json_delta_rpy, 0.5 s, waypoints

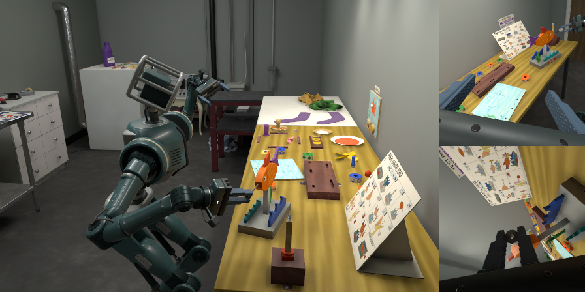R 451 -423 179, 85 50 -17, -30 20 -93, 19. L 253 327 341, 69 -67 -27, -71 -55 -44, 110. Base. Camera 543 -1501 709, -15 94 -32, 99 15 -3

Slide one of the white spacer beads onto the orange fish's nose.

{"right": {"position": {"x": 3.0, "y": 11.0, "z": -1.2}, "rotation": {"roll": -0.1, "pitch": 0.0, "yaw": 0.0}, "grip": 0.00}, "base": {"forward": 0.2, "left": -0.1, "turn_left": 0.0}}
